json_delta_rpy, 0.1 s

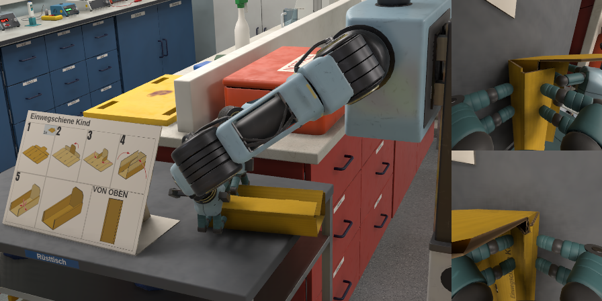R 464 -92 18, -4 23 -97, 16 -96 -23, 25, tips 19 -23 108, 19 19 107, -19 18 107, -19 -22 107. L 449 6 49, 12 -71 -69, 11 -68 73, 34, tips 19 25 109, 19 -25 109, -19 -25 110, -19 25 110. Base. Camera -224 1252 723, 43 -83 -34, -89 -44 -5

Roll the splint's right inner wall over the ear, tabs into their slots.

{"right": {"position": {"x": 0.5, "y": -1.9, "z": -1.1}, "rotation": {"roll": -2.3, "pitch": -0.5, "yaw": 0.0}, "grip": 0.21}, "left": {"position": {"x": 0.1, "y": 0.3, "z": -0.1}}}
